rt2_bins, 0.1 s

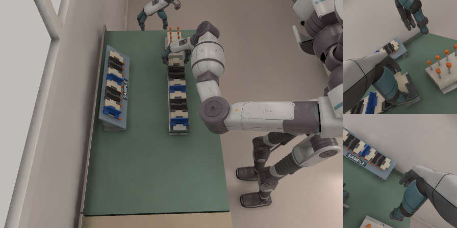R 691 -537 205, 1 0 -100, 100 -1 1, 95, tips 21 0 153, 30 115 155, 6 115 155. L 577 -377 119, 10 -1 -99, -99 1 -10, 76, tips 22 -9 153, 30 -106 155, 6 -106 154. Base. Camera 649 669 1282, -3 -53 -85, -100 3 1

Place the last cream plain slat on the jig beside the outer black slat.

0 128 128 128 128 128 128 52 128 128 128 128 128 128 128 128 128 127 128 126 128 128 128 125 128 128 128 128 128 128 128 128 128 128 128 128
